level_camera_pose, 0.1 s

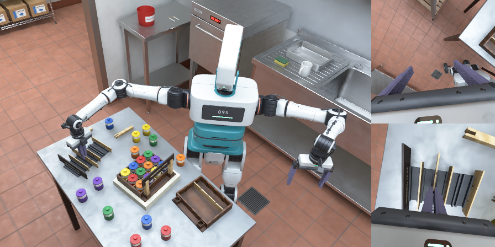R -507 1367 1147, 0 100 0, 58 0 82, 3. L 573 1157 846, 0 100 0, -100 0 9, 128. Base. Camera 1406, 3 69 72, 100 -4 0
R373842537500600500558500582003 L643789462500600500400500509128 B500500500

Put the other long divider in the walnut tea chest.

R373834537500600500558500582000
